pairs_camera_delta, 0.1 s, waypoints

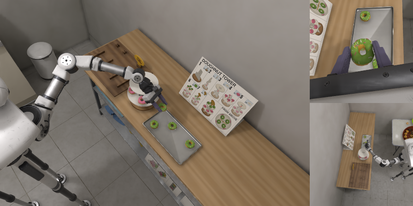R 43 20 1253, 58 73 36, -56 68 -48, 46. Base. Camera 1247, 6 -54 -84

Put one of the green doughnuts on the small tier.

position x=-27 y=-92 z=-14 rotation rx=-0.3 ry=+0.6 rz=-0.1 grip=-1 | base forward=-1 left=+0 turn_left=+0.0
